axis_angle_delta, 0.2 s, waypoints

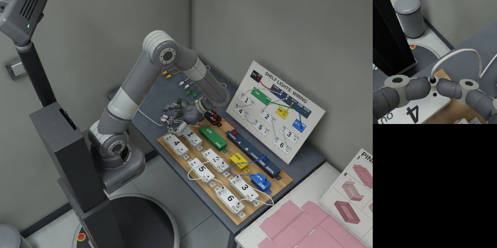R 367 37 936, -64 42 -65, 61 79 -9, 6, tips 0 -17 158, 30 96 176, 0 12 161, -30 96 176. Base. Camera -218 -824 2187, 40 51 -76, 78 -62 0

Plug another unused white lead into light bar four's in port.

position: 0.0 -0.2 -0.4; rotation: -0.74 -0.55 0.38 0.4; gripper: 0.0; thumb: 0.0 1.6 -1.0; index: 0.0 0.0 0.0; middle: 0.0 -2.6 -1.9; ring: 0.0 0.0 0.0
base: 0.0 0.0 0.0
